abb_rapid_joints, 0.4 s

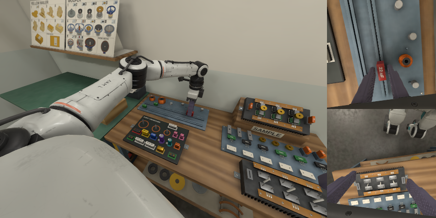R joints 125 47 -99 109 -62 98 -118, 392 -202 235, 0 0 -100, 0 100 0, 128. L joints 94 27 -105 52 101 -82 -50, 615 259 34, 0 0 -100, 96 28 0, 31. Torso joints 352. Base. Head 41 40. Camera 134 56 472, 58 50 -64, 66 -75 0
T_ROB_R: MoveAbsJ [124.7,47.2,-99.3,109.2,-62.5,97.8,-117.9], vmax, fine, tool0;
T_ROB_R: g_MoveTo 128.0;
T_ROB_L: MoveAbsJ [93.7,26.8,-104.8,52.0,100.9,-81.7,-49.6], vmax, fine, tool0;
T_ROB_L: g_MoveTo 31.3;
Set_torso [352.2];
Set_base [0.0,0.0,0.0];
Set_head [41.1,39.9];

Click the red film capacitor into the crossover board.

T_ROB_L: MoveAbsJ [93.6,26.7,-104.7,51.8,100.9,-81.6,-49.6], vmax, fine, tool0;
T_ROB_L: g_MoveTo 0.3;
Set_base [0.1,-0.1,0.0];
